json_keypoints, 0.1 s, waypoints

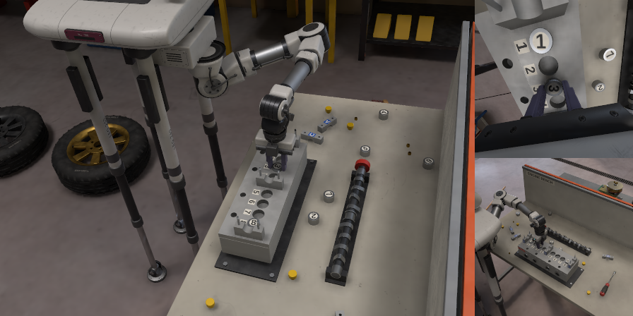R 525 -199 950, -1 0 -100, 100 1 -1, 33. Base. Camera 891 -1220 1997, -32 66 -68, 93 34 -11
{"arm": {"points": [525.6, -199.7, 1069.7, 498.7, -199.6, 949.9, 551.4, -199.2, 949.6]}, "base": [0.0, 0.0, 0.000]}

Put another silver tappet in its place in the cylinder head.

{"arm": {"points": [525.4, -199.3, 1068.7, 494.6, -199.6, 948.8, 555.4, -199.1, 948.6]}, "base": [0.4, 0.1, 0.001]}
